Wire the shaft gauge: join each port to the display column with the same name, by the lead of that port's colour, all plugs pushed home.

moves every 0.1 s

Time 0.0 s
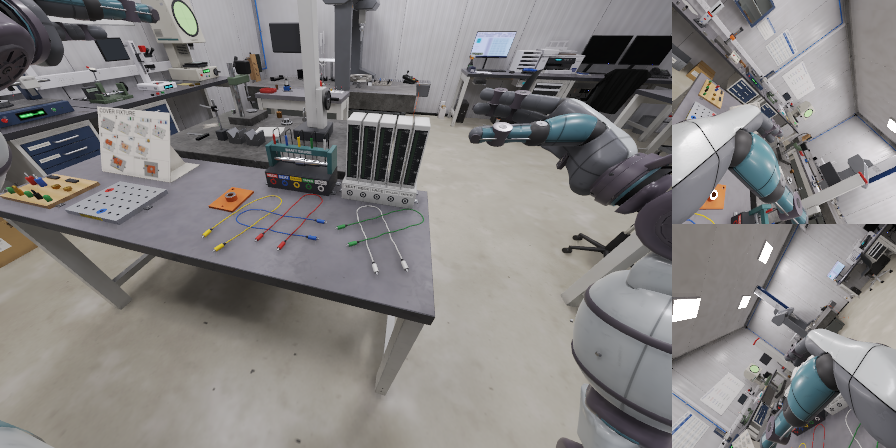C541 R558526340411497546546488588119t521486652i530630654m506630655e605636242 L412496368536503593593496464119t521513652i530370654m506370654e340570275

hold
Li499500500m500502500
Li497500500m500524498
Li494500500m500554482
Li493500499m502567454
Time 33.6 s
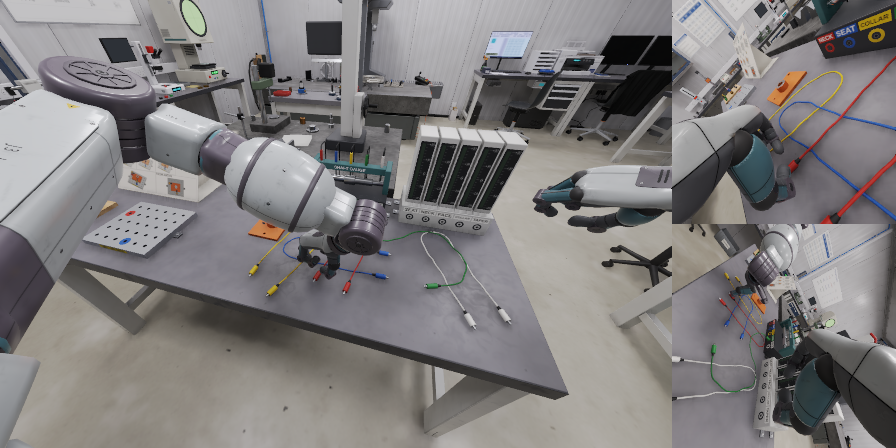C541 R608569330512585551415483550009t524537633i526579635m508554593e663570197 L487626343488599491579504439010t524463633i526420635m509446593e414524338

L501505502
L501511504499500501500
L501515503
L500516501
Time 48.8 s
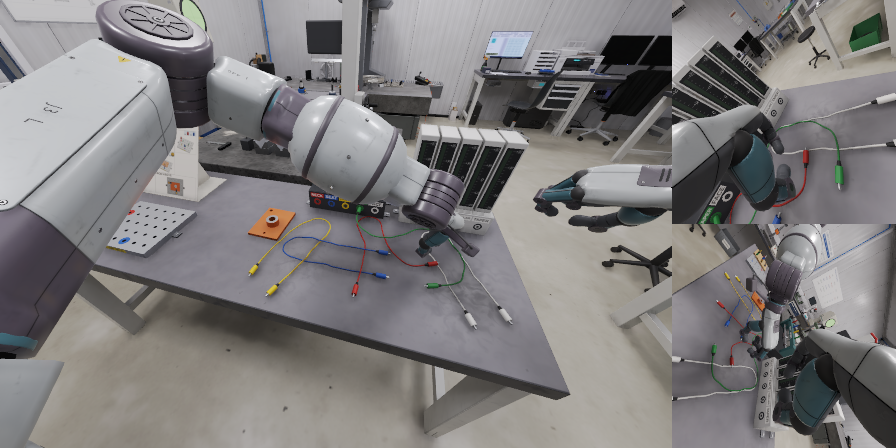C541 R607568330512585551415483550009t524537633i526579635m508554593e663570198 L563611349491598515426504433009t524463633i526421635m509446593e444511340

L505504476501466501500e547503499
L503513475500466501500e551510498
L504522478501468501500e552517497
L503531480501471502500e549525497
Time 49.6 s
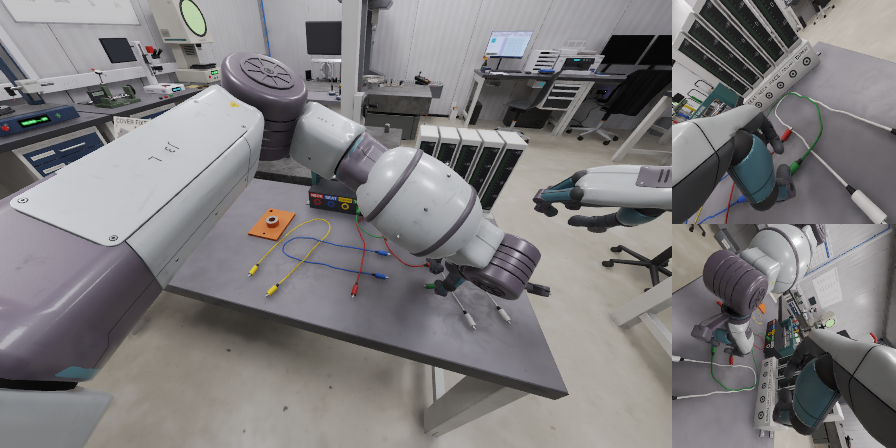C541 R608569330512585551415483550009t524537633i526579635m508554593e663570197 L565626335483598507485504401009t524463633i526421635m509446593e472523339

hold
hold
hold
hold
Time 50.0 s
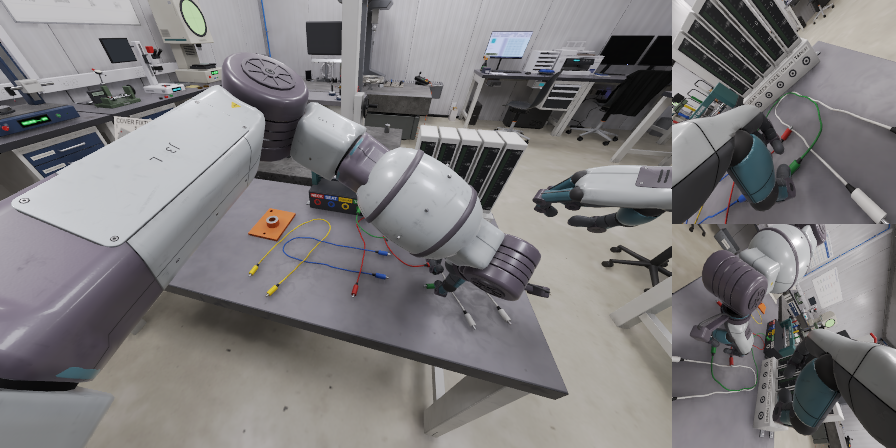C541 R608569330512585551415483550009t524537633i526579635m508554593e663570197 L565626335482598507484504401009t524463633i526421635m509446593e472523339

L503506500500499501500
L505512500
L504515500499499500500
L502515500
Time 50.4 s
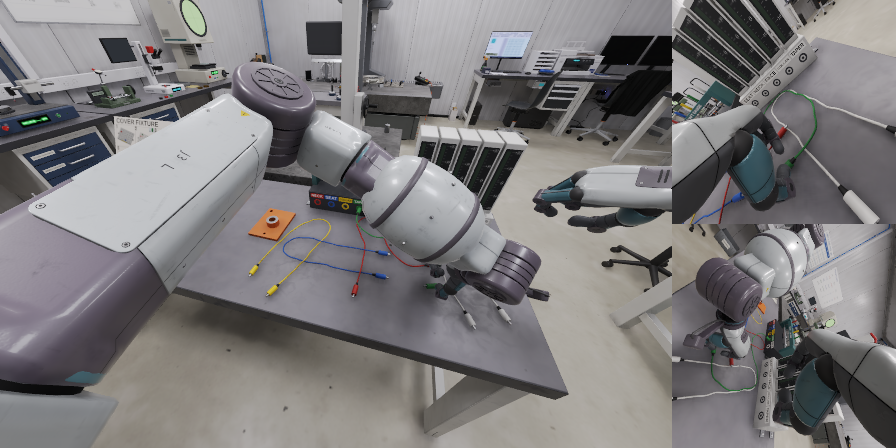C541 R608569330512585551415483550009t524537633i526579635m508554593e663570198 L567629335481598506485504401009t524463633i526421635m509446593e475527339

L500514500e503507500
L499510500
L500505500
hold
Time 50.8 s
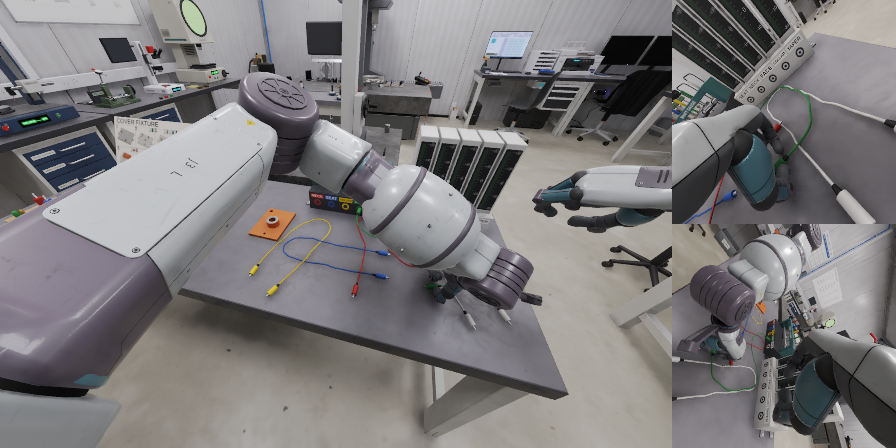C541 R608569330512585551415483550009t524537633i526579635m508554593e663570198 L567634336482598506486503401009t524463633i526421635m509446593e476529339

hold
hold
Lt500497500i500503500
Lt500496500i500504500
hold
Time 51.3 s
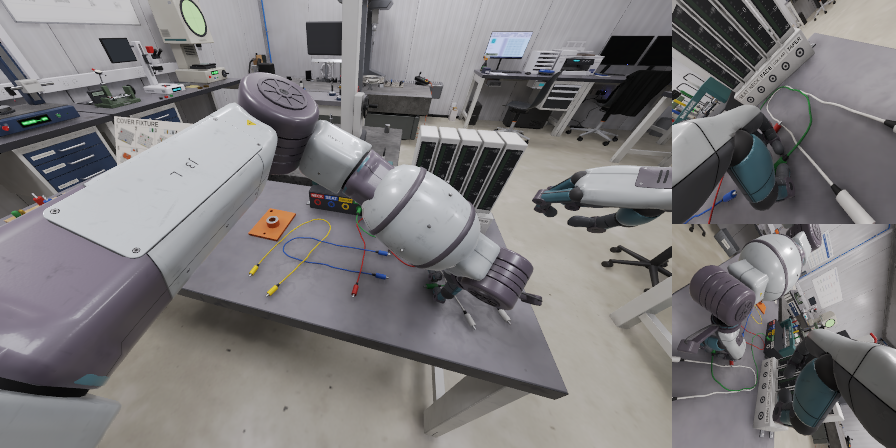C541 R608569330512585551415483550009t524537633i526579635m508554593e663570198 L567634336482598506486503401006t524461633i526423634m509446593e476529339

Lt500497500i500504501
Li500504501
Lt500498500
Lt500502500i500504501
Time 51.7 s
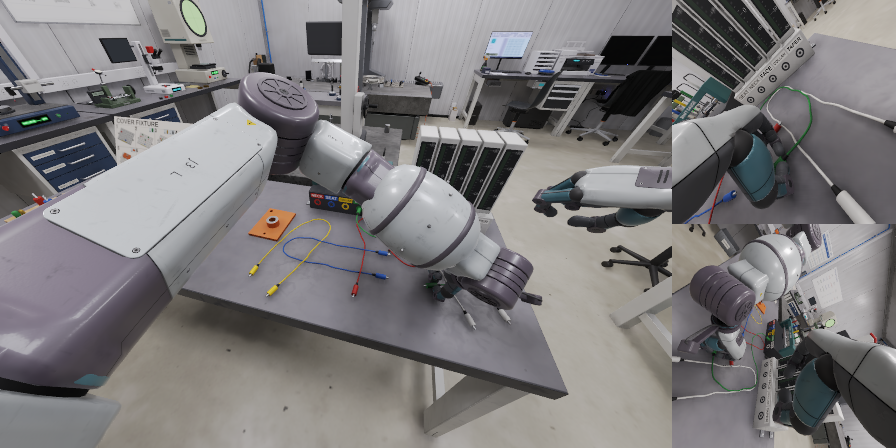C541 R608569330512585551415483550009t524537633i526579635m508554593e663570198 L567634336482598506486503401002t524458633i527427635m509446593e476529339

Lt501492496i501507496m500500498
Lt502482491i503516491m500500496
Lt504474485i505521486
L500497499t504476487i504520488m500500496
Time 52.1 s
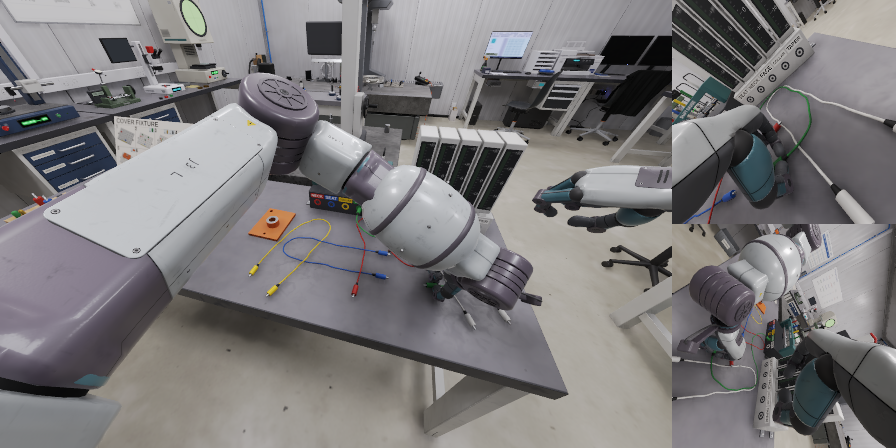C541 R608569330512585551415483550009t524537633i526579635m508554593e663570197 L567634336482598506486503401000t524457632i527429634m509446590e476529339

L500491500t505475486i505522487m500500496
L502479502500504500500t504479489i504519489m500500496
L506467504500509500500t503483491i503516491m500500496e490474499
L512461508500517501500t503487493i503512493m500500496e488469498
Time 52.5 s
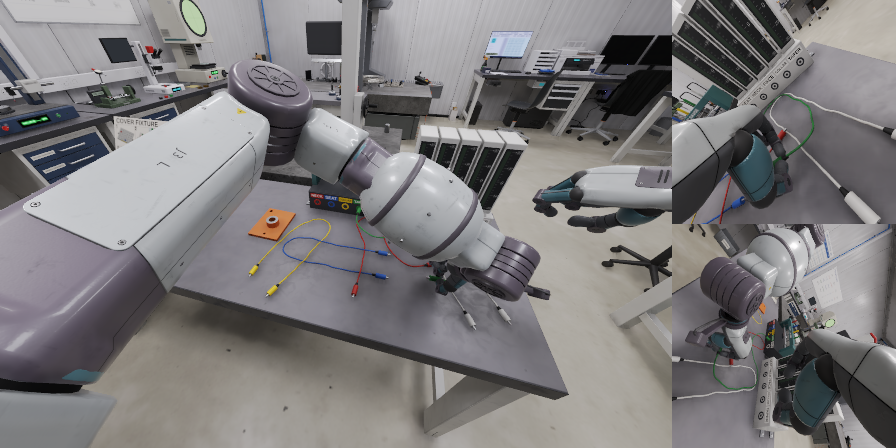C541 R608569330512585551415483550009t524537633i526579635m508554593e663570197 L568626336482598507480503402000t523456632i527429634m509446585e473523339

L520464512499526501500t503490495i502510495m500500496e483473499
L526473516498532500500t503488495i502511494m500500496e480482501
L529482520499534500500t503486493i501514492e482491502
L530491522499534500500t504483492i503516491m500499498e486499503
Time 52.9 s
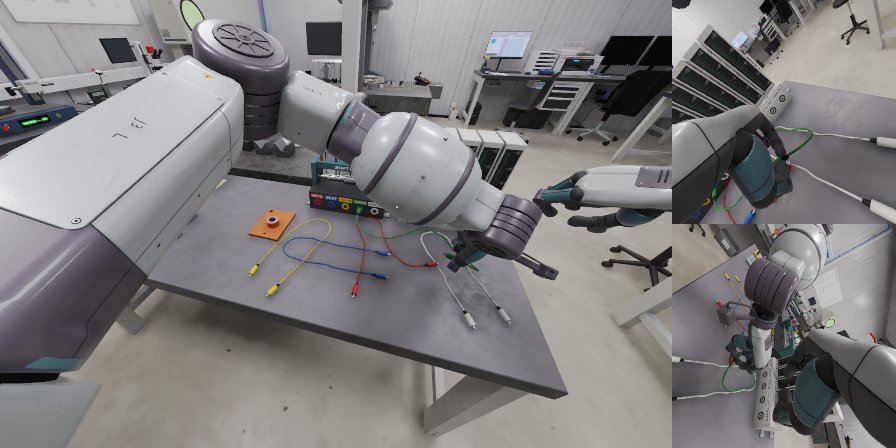C541 R608569330512585551415483550009t524537633i526579635m508554593e663570198 L577614342484598513445502417000t523456632i528429635m509446580e467515339

L531498522498533500500t505480490i504518489m500498498e491504503
L531501521498532499500t505478488i504520487e496506502
L530502521499530499500t505476486i505522485
L528503519499527499500
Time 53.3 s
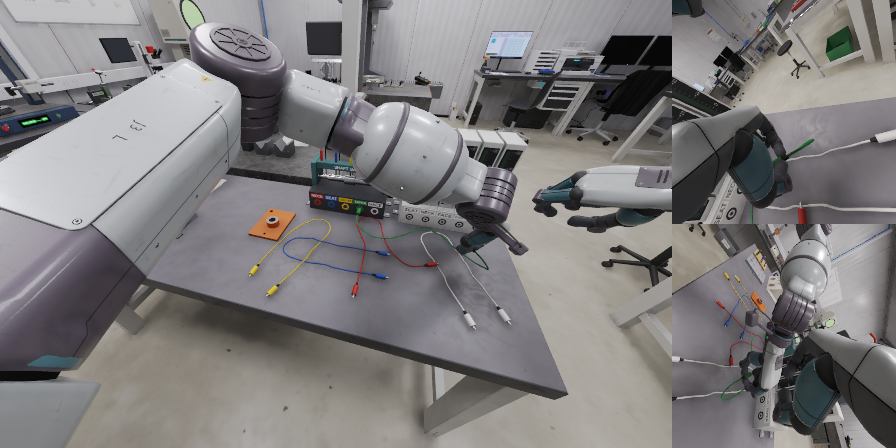C541 R608569331512585551415483550009t524537633i526579635m508554593e663570197 L592613352491598518410500457000t523455632i528429635m509444578e466516339

L525505517499524499500
L522505516499521499500
L520506515499519500500
L519506515499517499500e511522501
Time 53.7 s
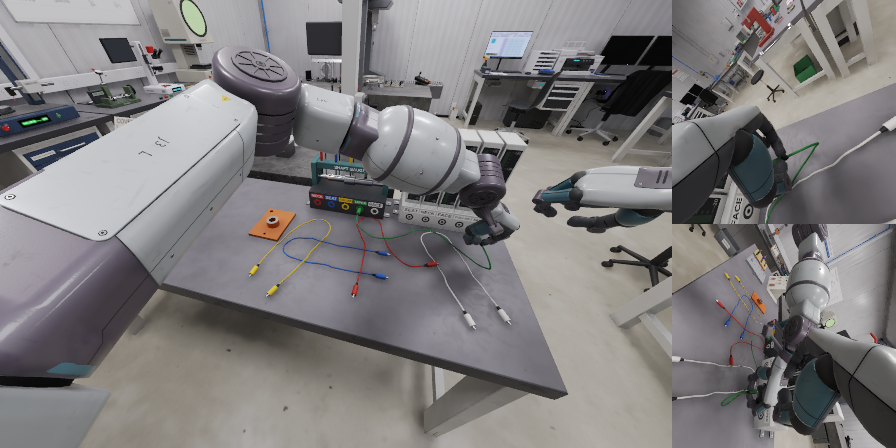C541 R608569331512585551415483550009t524537633i526579635m508554593e663570197 L602615359497598519401499488000t522455632i527429635m509444578e471523339

L517508515499516499500
L517510515500515500500
L517514517500515500500
L516518521500515500500
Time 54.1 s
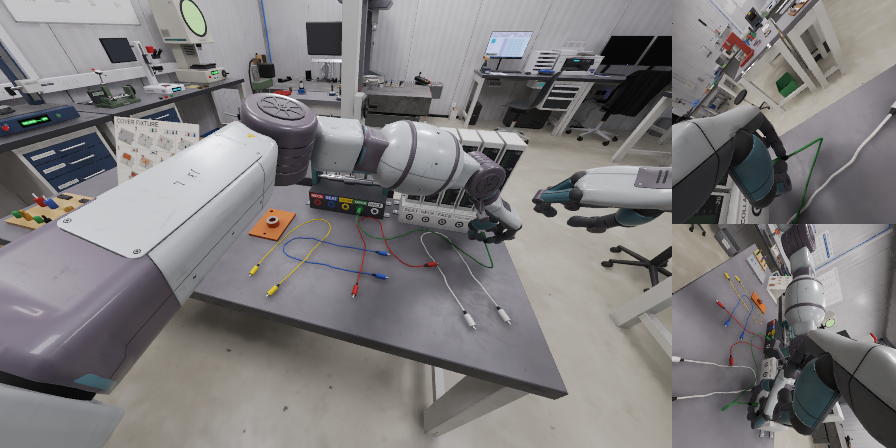C541 R608569331512585551415483550009t524537633i526579635m508554593e663570198 L609618365501598519400500508000t522455632i527429635m509444578e477538339

L515523524500514500500
L512522522501510500500
L507516517501505499500
L503507510t507477487
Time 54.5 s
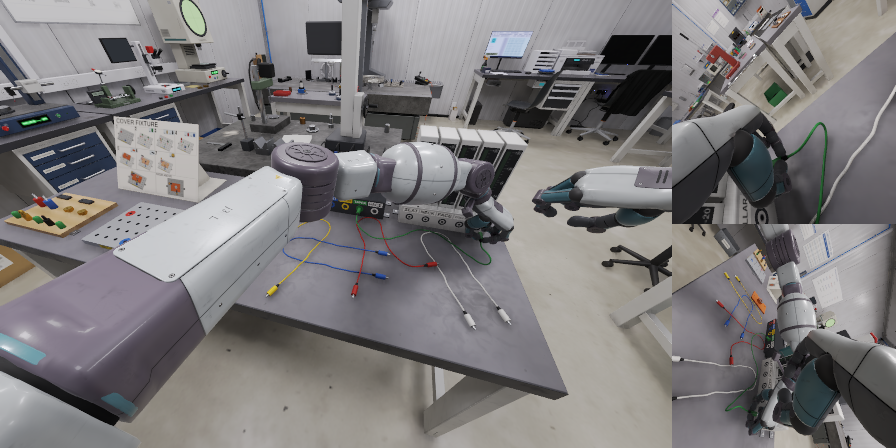C541 R608569330512585551415483550009t524537633i526579635m508554593e663570197 L615628376505598518403500526000t522455632i527429635m509444578e486553336

L500502504501500500500
Lt507478488i505522486
Lt506482491i504518489m500500499
Lt506486493i503515491m500499497
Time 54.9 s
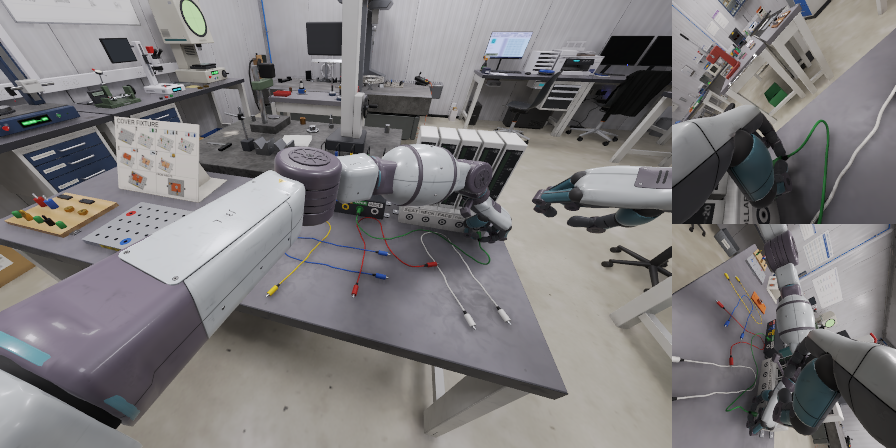C541 R608569331512585551415483550009t524537633i526579635m508554593e663570198 L615628377505598518403500526000t523455632i527429635m509444578e487554336

Lt505490496i502511494m500499498
Lt505490496i502510494m500500499
Lm500501502
hold
